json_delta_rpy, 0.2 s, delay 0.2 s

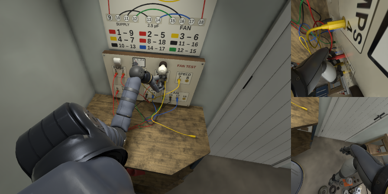R 359 -194 160, -14 -6 -99, 98 10 -14, 96, tips 15 -12 123, 21 106 124, 4 106 125, -13 107 122, -28 104 102. L 589 434 248, 95 -32 -6, 5 -5 100, 0, tips 16 -36 106, 18 -58 108, 6 -45 63, -10 -43 56, -22 -42 51. Base. Head 49 46. Camera 100 59 728, 46 53 -71, 76 -65 0

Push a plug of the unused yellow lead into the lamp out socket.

{"left": {"position": {"x": 3.2, "y": 3.0, "z": 0.2}, "rotation": {"roll": 0.0, "pitch": -0.1, "yaw": 1.0}}}
